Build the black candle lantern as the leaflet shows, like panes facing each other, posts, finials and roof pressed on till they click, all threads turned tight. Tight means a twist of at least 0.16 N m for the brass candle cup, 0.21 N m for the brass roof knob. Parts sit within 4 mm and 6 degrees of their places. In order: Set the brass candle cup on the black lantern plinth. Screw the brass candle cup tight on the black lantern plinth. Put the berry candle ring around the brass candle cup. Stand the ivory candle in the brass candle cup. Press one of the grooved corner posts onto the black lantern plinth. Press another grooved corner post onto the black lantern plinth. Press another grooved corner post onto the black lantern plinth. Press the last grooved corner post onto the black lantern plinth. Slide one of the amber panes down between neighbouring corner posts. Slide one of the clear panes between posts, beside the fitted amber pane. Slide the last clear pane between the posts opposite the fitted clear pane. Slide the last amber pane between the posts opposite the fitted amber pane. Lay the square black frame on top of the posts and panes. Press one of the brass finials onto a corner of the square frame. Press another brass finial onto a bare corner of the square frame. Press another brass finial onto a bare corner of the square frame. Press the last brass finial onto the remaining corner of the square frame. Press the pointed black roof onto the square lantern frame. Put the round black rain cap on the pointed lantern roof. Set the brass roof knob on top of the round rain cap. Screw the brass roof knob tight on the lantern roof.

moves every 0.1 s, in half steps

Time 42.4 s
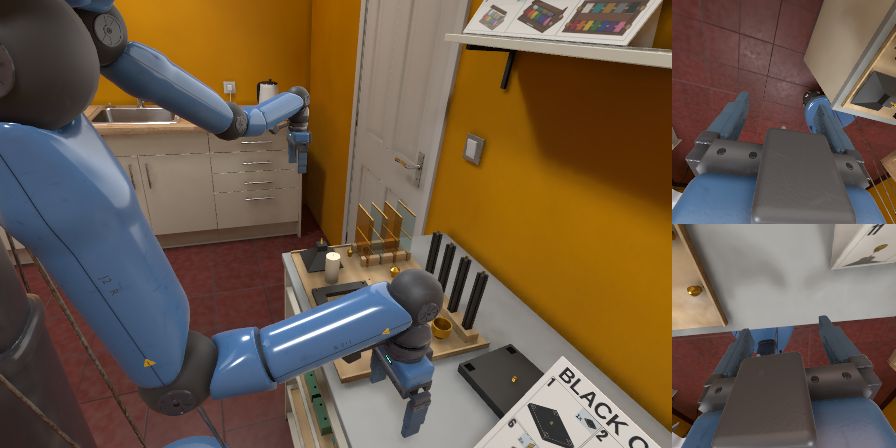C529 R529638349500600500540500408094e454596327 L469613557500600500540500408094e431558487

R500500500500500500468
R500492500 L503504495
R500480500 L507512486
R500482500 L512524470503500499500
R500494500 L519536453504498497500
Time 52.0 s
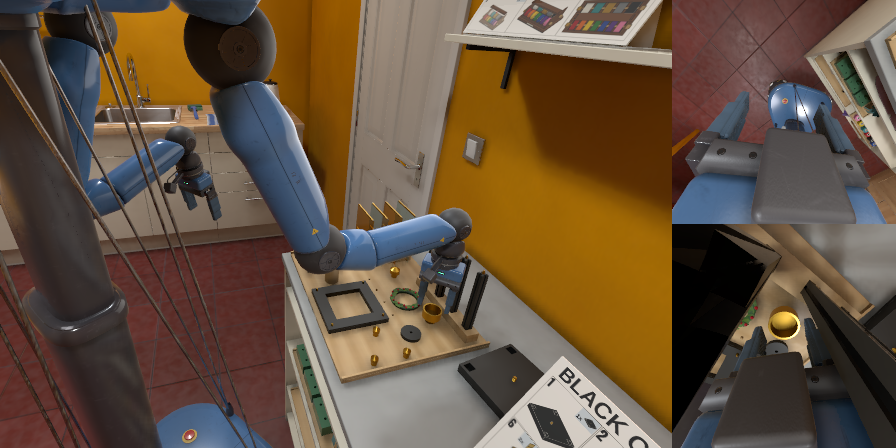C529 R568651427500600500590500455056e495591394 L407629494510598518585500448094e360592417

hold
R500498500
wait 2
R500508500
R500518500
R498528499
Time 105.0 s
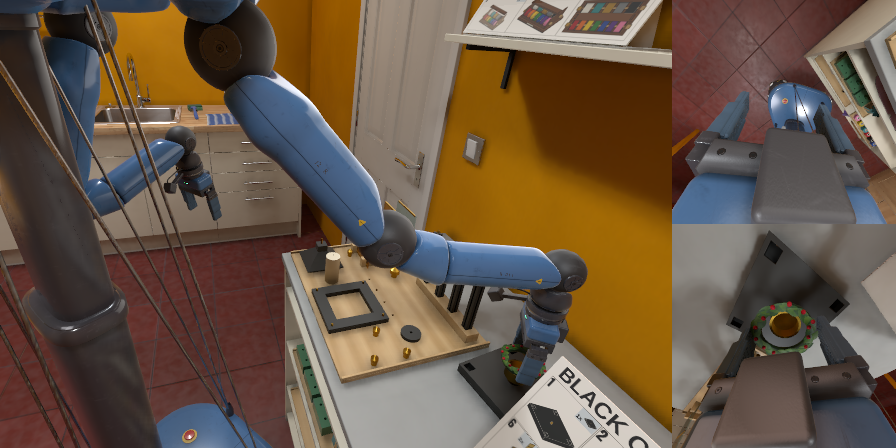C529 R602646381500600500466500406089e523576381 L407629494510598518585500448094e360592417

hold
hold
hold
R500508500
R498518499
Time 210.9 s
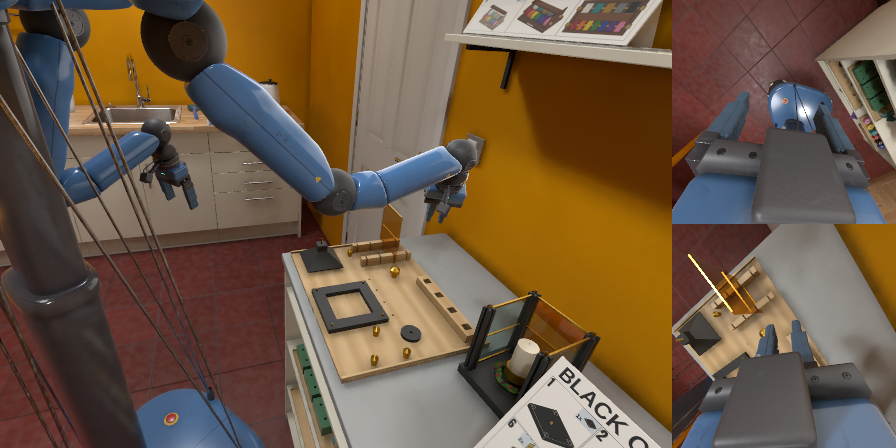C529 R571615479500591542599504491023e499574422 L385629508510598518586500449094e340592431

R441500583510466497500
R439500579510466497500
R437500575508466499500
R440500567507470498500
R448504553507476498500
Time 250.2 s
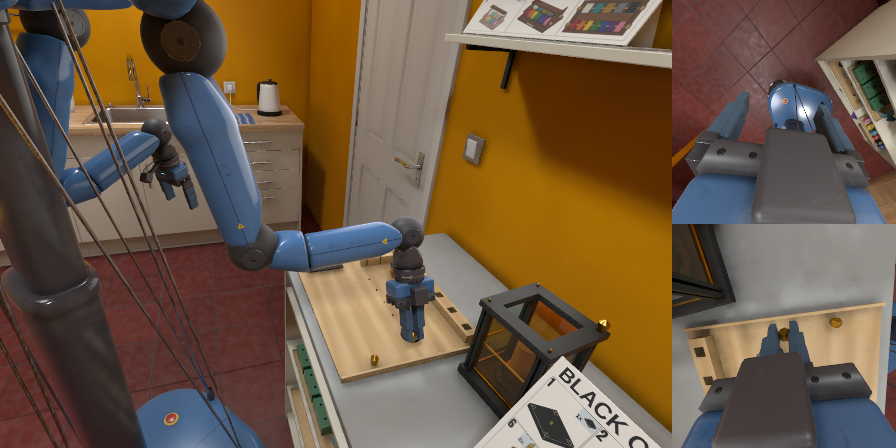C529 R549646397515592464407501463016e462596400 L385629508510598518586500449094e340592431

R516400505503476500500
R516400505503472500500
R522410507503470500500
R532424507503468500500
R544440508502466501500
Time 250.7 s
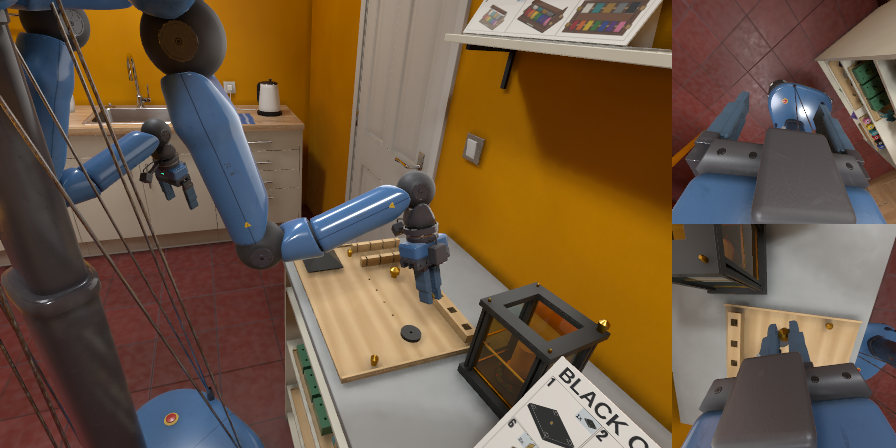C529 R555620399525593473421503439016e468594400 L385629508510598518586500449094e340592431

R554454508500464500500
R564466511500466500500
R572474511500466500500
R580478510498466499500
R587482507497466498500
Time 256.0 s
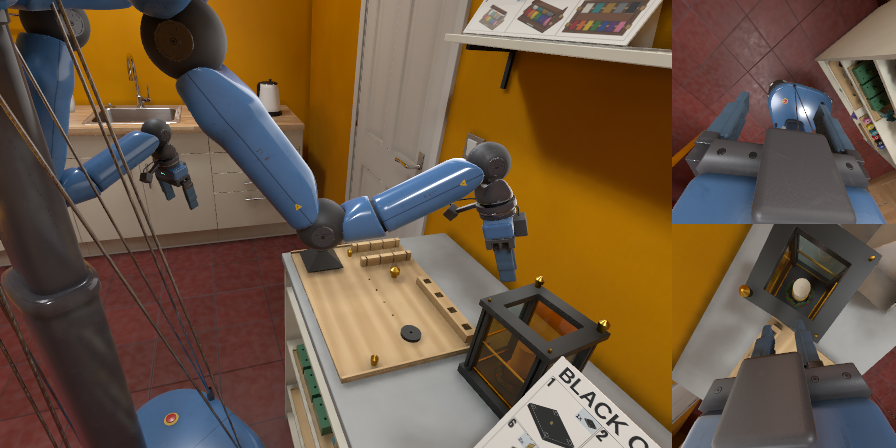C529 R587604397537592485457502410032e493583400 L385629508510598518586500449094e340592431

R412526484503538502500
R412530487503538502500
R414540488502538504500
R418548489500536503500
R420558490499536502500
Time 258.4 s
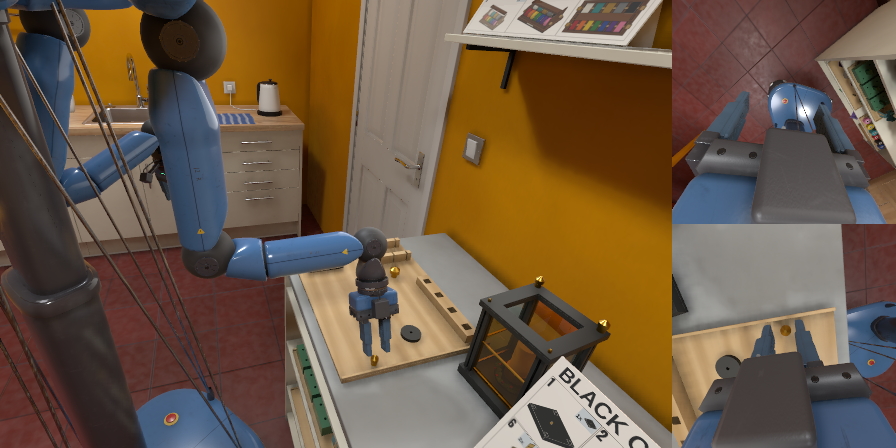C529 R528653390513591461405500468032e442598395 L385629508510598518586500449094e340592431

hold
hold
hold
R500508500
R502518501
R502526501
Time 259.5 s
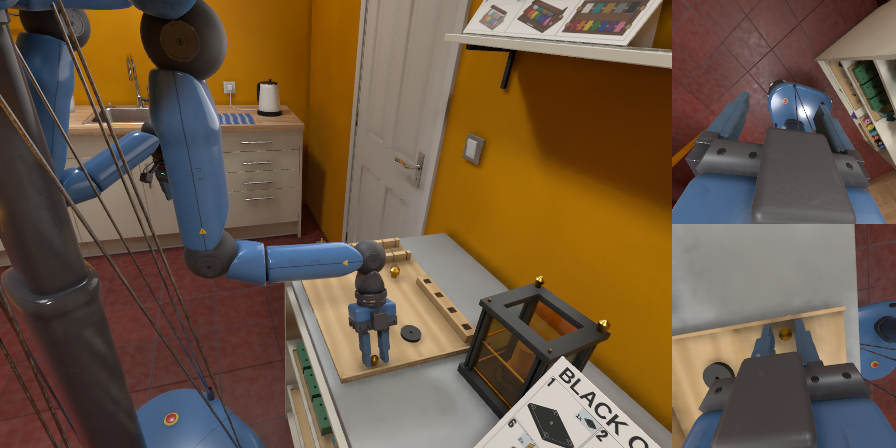C529 R529661390513591461405500468032e443598396 L385629508510598518586500449094e340592431

hold
R500498500500500500468
R500500500
hold
hold
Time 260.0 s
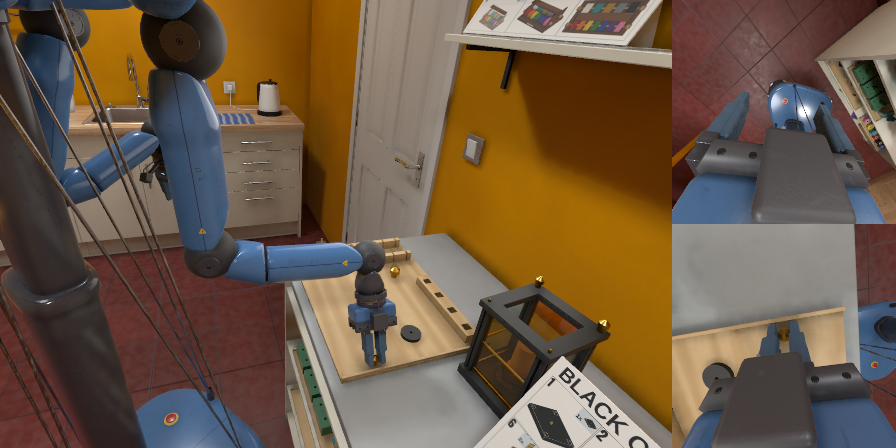C529 R529661390513591461405500468017e443598396 L385629508510598518586500449094e340592431

hold
hold
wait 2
R500486500
R503470500
R506450499502498501500
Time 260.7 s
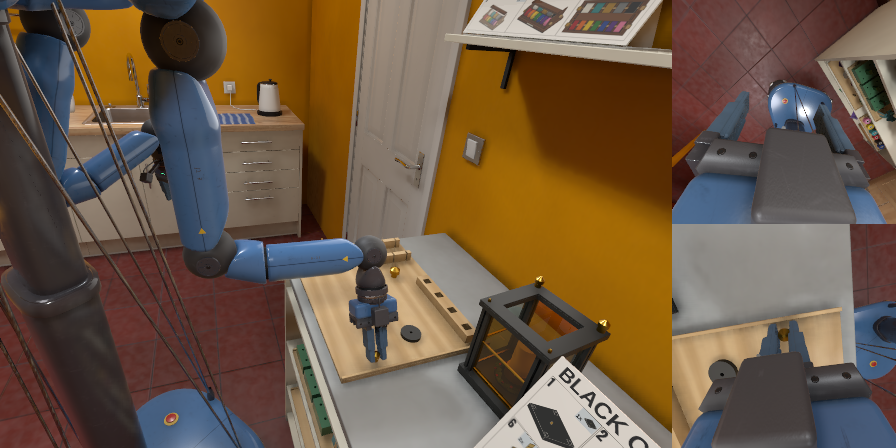C529 R529657390514591462405500468016e443598396 L385629508510598518586500449094e340592431

R511430496502496501500
R518414493503492500500
R524404488504488501500
R529402481504482501500
R534404478506478499500
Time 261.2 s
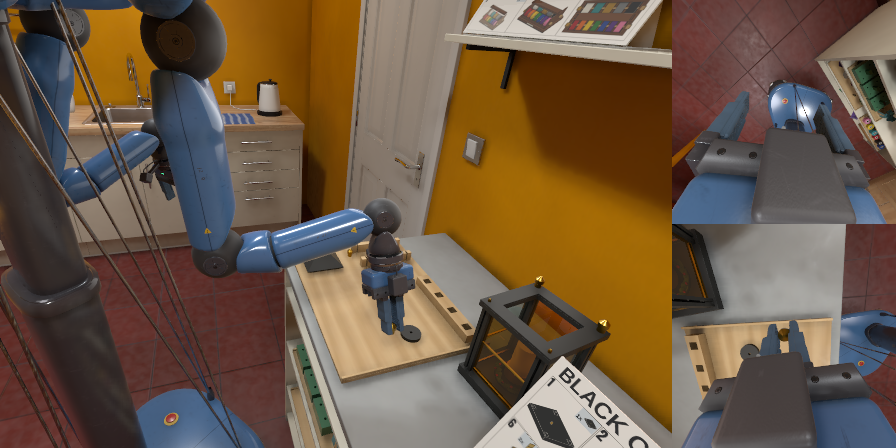C529 R535632387518593468410502456016e447598396 L385629508510598518586500449094e340592431

R546414475504472498500
R561426471501468498500
R577444467500466500500
R589460467500466500500
R595470466498466499500
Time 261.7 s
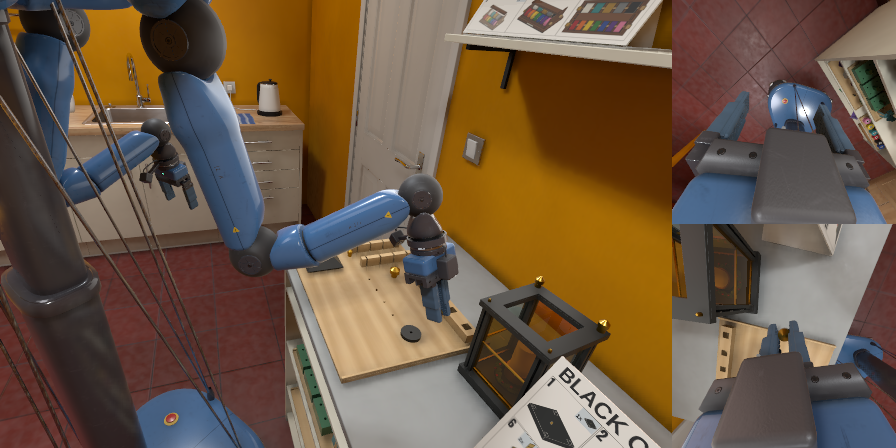C529 R555615378527593476428503431016e465595395 L385629508510598518586500449094e340592431

R596476464498466499500
R596480462497468498500
R595482456497470498500
R592480454497472498500
R589476451497472498500
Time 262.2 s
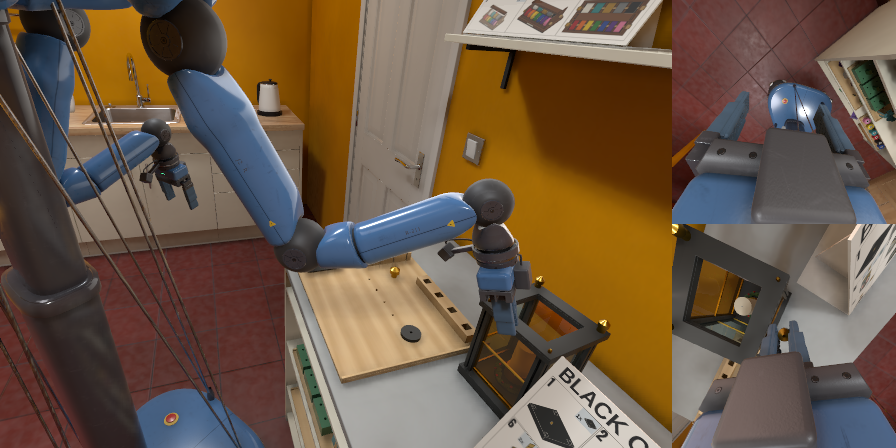C529 R581610366534593483451502413016e486587389 L385629508510598518586500449094e340592431

R577478453495476496500
R564482458496480495500
R544492471498484496500
R526500482500490497500
R509502492
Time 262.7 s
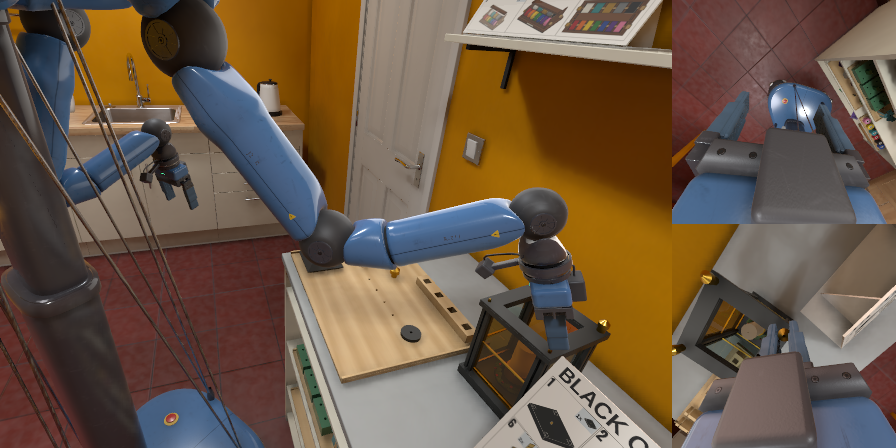C529 R595607357539591487465501406016e498579383 L385629508510598518586500449094e340592431

hold
R499500502
hold
hold
hold
R500508500
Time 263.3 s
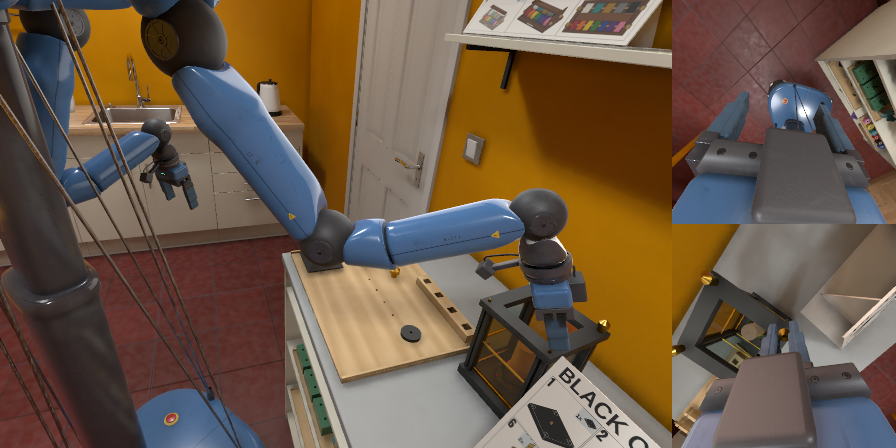C529 R595607358539591487465501406016e498578383 L385629508510598518586500449094e340592431

R499518502
R499522502
R502518501
R500510500
R500506500
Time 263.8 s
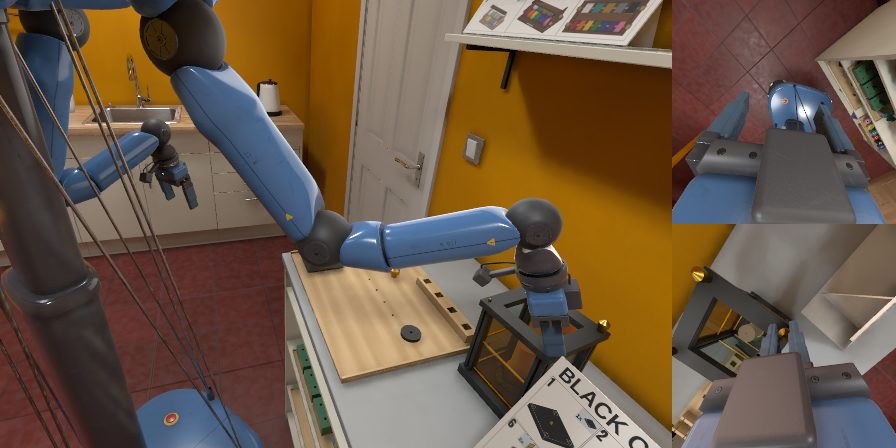C529 R595611358539591486465501406016e497579383 L385629508510598518586500449094e340592431

R500506500499500502500
hold
hold
R500510500
R500516500
R500520500
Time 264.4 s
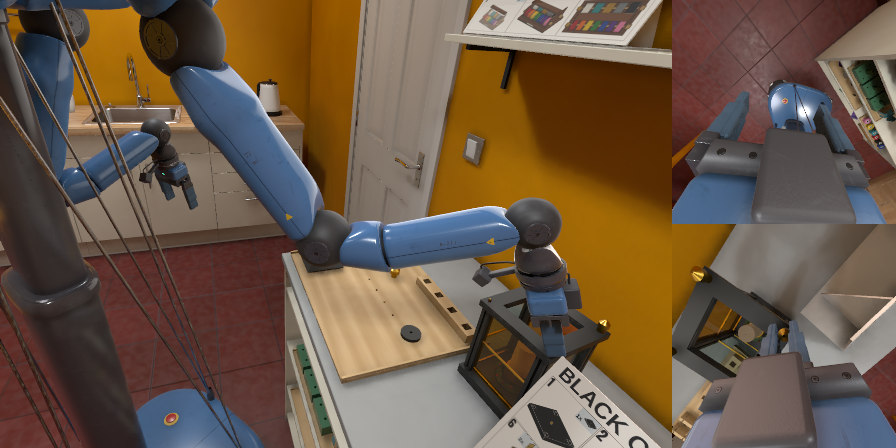C529 R595611358539591486465500406016e497579383 L385629508510598518586500449094e340592431

R500524500
R500528500
R502528501
R500528500
hold
hold
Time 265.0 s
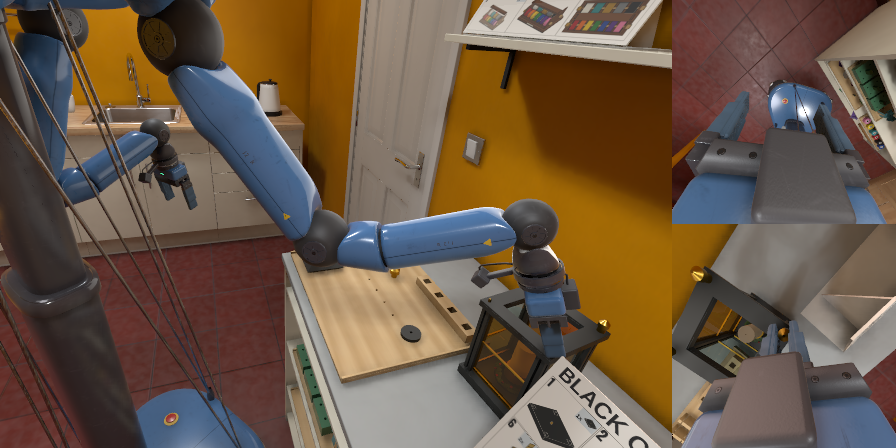C529 R594611358540590485465500406016e497580383 L384629508510598518586500449094e340592431

R500516500
R500504500502500504511
R502502501
hold
hold
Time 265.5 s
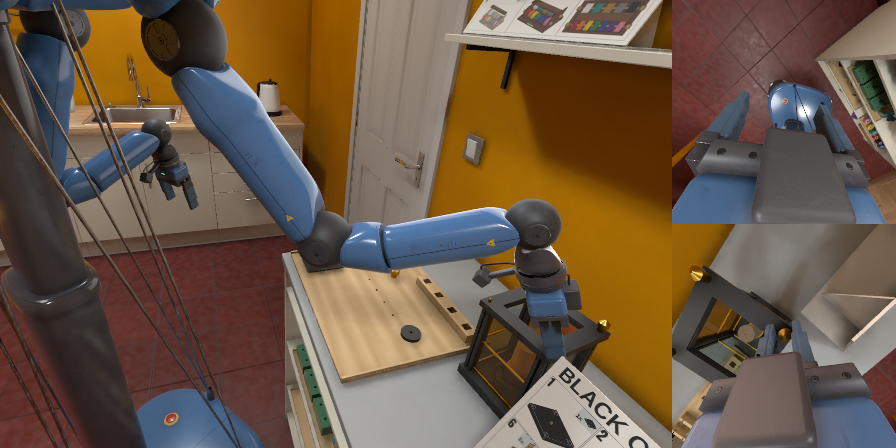C529 R595612358539591486465501406028e497580383 L385629508510598518586500449094e340592431

hold
R498498499
hold
hold
hold
R500486500
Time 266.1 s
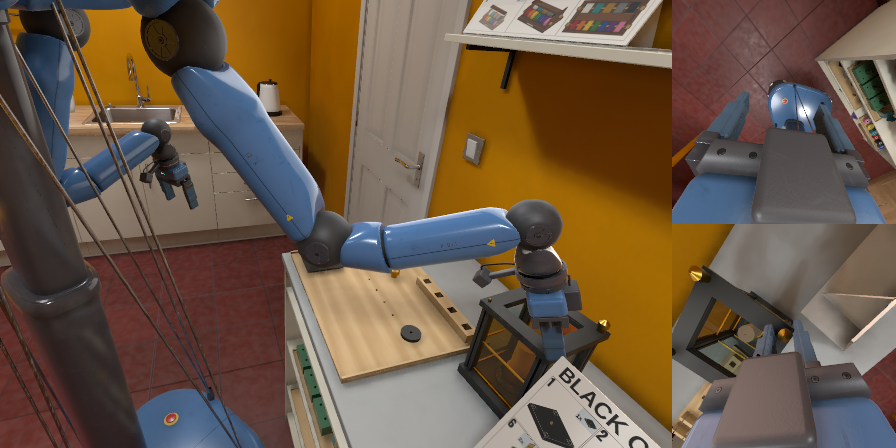C529 R595611358539591486465501406027e497579383 L385629508510598518586500449094e340592431

R500470503
R500456510500498500500
R498452523500494500505
R494456555500488500500
R491468586499482502500
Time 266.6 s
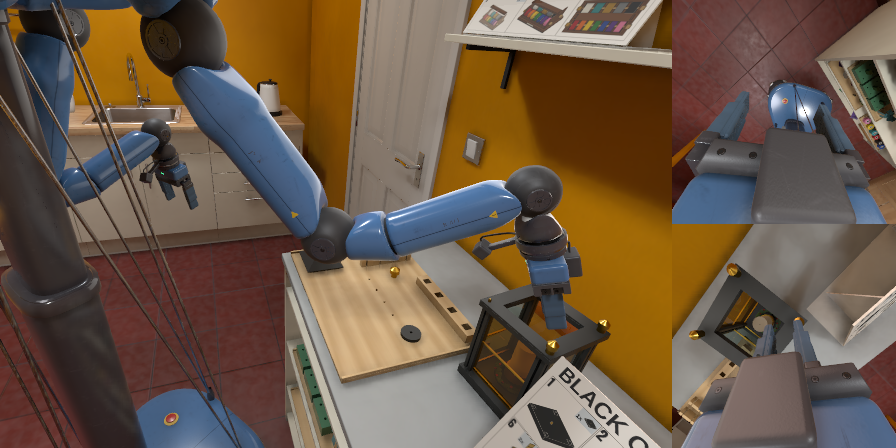C529 R594600367540591489471501404027e499578385 L385629508510598518586500449094e340592431

R486478602499480502500
R481482606502478501500
R477486605502476501500
R474492602500476500500
R474496603500476500500
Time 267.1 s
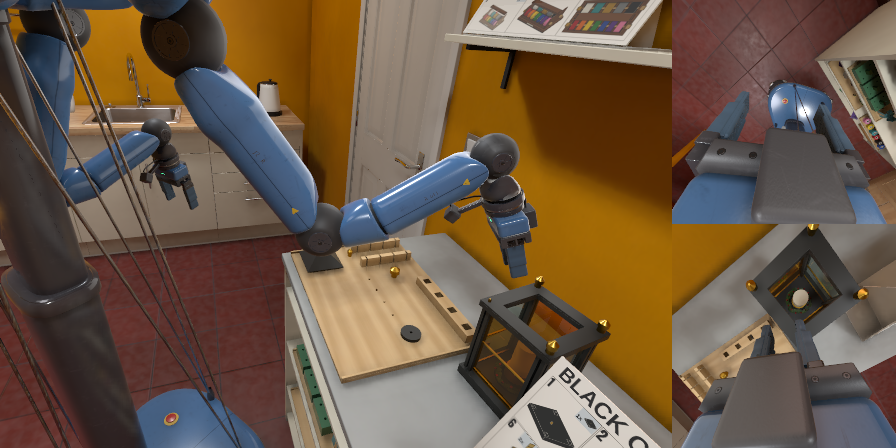C529 R588596396541591497493500400032e495582395 L385629508510598518586500449094e340592431

R471502603502474501500
R470508605500472500500
R468514603500472500500
R468520601499472502500
R468526601500472500500
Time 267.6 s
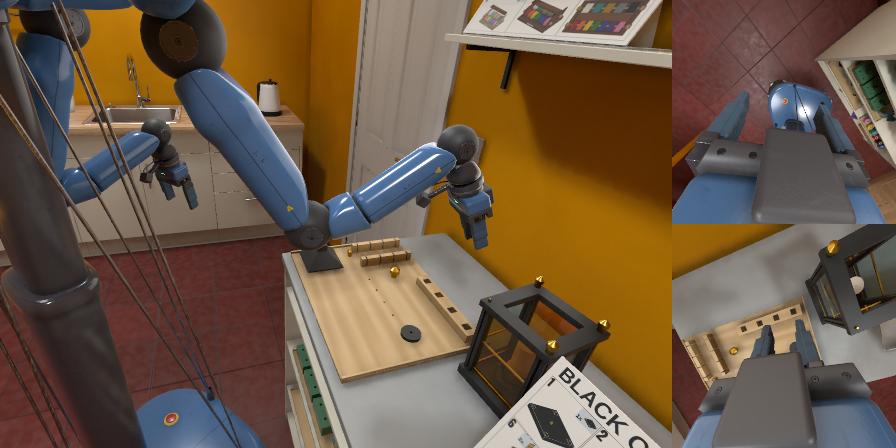C529 R579600424540591507519499402032e489585405 L385629508510598518586500449094e340592431

R467534598502474501500
R465538594502474501500
R464542593500472500500
R462546591500472500500
R459548589500474500500
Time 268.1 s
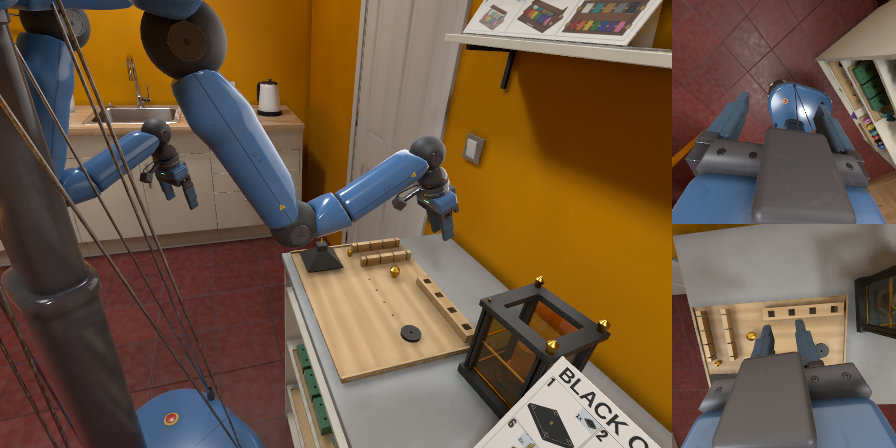C529 R569611450537592517543499410032e481588411 L385629508510598518586500449094e340592431

R457550585500474500500
R452550581502474501500
R447550578502474501500
R444548575501474498500
R438550573501474498500
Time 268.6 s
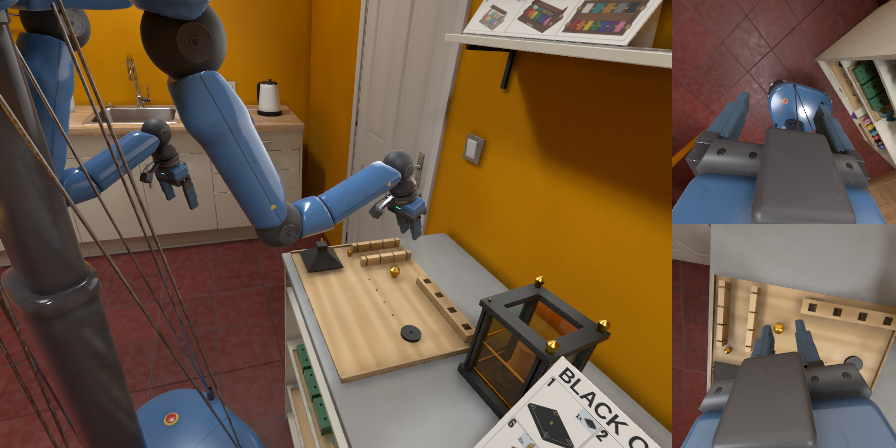C529 R555625473532591525564499423032e473591415 L385629508510598518586500449094e340592431

R433550570502474501500
R431550566502476501500
R429550562500476500500
R425552557500474500500
R423552553502474501500
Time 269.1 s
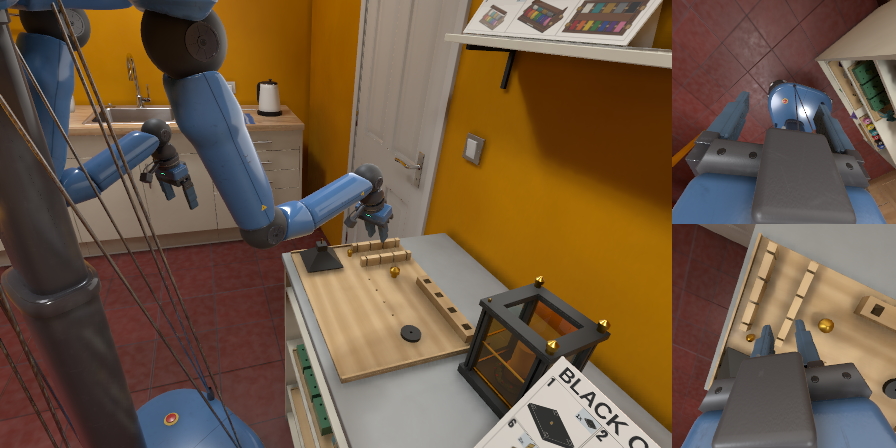C529 R535640490524592532581499441032e465593416 L385629508510598518586500449094e340592431

R421550549503476500500
R426548539503478500500
R437542531502482501500
R458534519500488500500
R478524509500494500500
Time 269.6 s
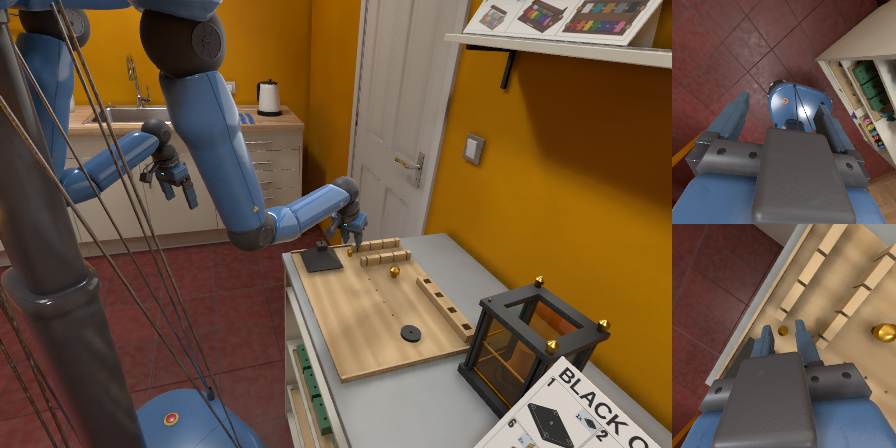C529 R519652499519591536589499455032e459594415 L385629508510598518586500449094e340592431

R490512503
hold
R500500500
hold
R500500500
R500508500
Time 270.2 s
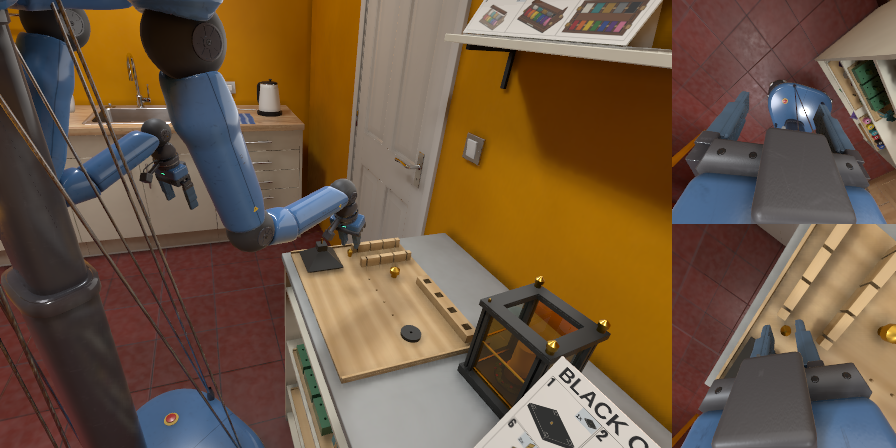C529 R518653499518591536589500455032e458594415 L385629508510598518586500449094e340592431

R501516498
R501526498
R500532500
R500530500
R500520500
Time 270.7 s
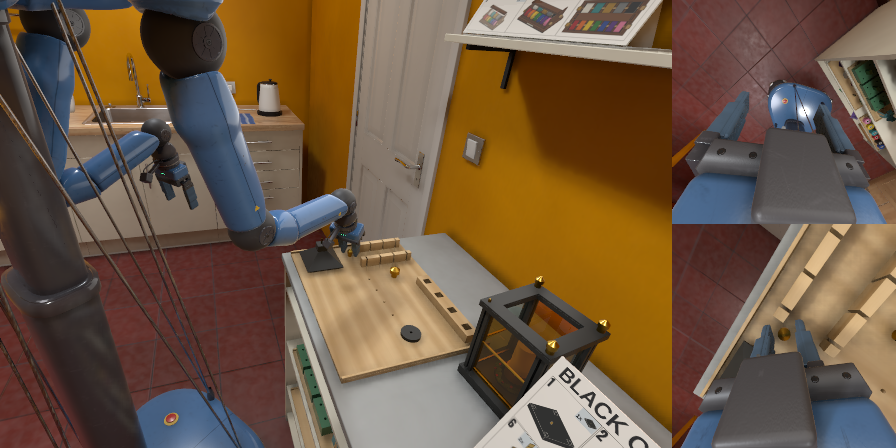C529 R518660499518591536589500455032e459594415 L385629508510598518586500449094e340592431

R500510500
hold
hold
R498498499500500500468
hold
R500500500
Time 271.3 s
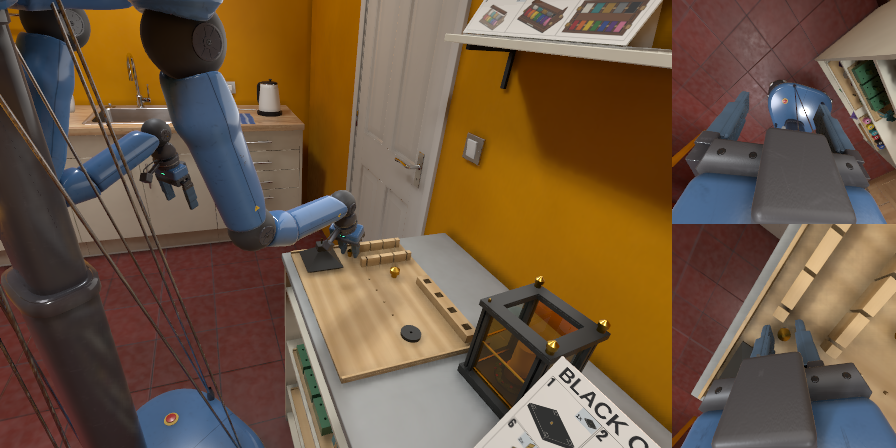C529 R518661499518591536589500455032e459594415 L385629508510598518586500449094e340592431

hold
hold
hold
hold
hold
R501486498
